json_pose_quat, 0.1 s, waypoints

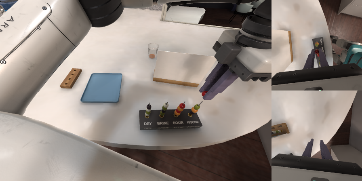R 599 -396 177, 0 0 -100, -24 -97 0, 30. L 411 -124 186, 0 1 -100, -94 -33 0, 19. Base. Head 20 51. Camera 142 26 444, 60 22 -77, 34 -94 0
{"right": {"position": [0.599, -0.396, 0.177], "rotation": [0.000, 0.993, -0.120, 0.002], "gripper": 0.030}, "left": {"position": [0.411, -0.124, 0.186], "rotation": [0.004, -0.815, 0.580, 0.002], "gripper": 0.019}, "base": [0.000, 0.000, 0.000], "head": [0.347, 0.883]}

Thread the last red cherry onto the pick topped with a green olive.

{"right": {"position": [0.599, -0.395, 0.178], "rotation": [0.000, 0.992, -0.123, 0.002]}, "left": {"position": [0.409, -0.131, 0.187], "rotation": [0.000, -0.816, 0.578, -0.003], "gripper": 0.014}, "head": [0.336, 0.881]}
